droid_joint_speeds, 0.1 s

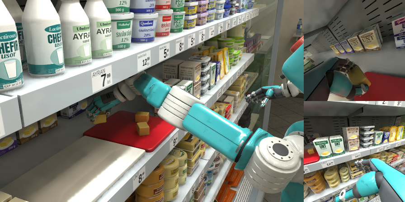R joints 65 48 -40 103 -98 58 -117, 407 -79 70, 0 82 -57, 100 0 -1, 63, tips 10 -8 81, 14 69 82, 3 70 83, -8 70 80, -19 69 68. L joints -64 145 48 38 72 -72 107, 467 410 68, 40 22 -89, 13 -97 -19, 35, tips 10 -8 82, 14 -53 83, 3 -53 83, -8 -52 80, -18 -53 72. Torso joints 510. Camera -401 533 421, 89 -30 -34, -32 -95 0

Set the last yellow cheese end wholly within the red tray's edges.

[0.00, 0.00, 0.00, 0.00, 0.00, 0.00, 0.00, 0.00, 0.000, 0.000, 0.000, 0.000, 0.000, 0.000, 0.000, 0.000, 0.000, 0.000, 0.000, 0.000, 0.000, 0.000, 0.000, 0.00, 0.00, 0.00, 0.00, 0.00, 0.00, 0.00, 0.68, 0.000, 0.000, 0.000, 0.000, 0.000, 0.000, 0.000, 0.000, 0.000, 0.000, 0.000, 0.000, 0.000, 0.000, 0.000, 0.000]
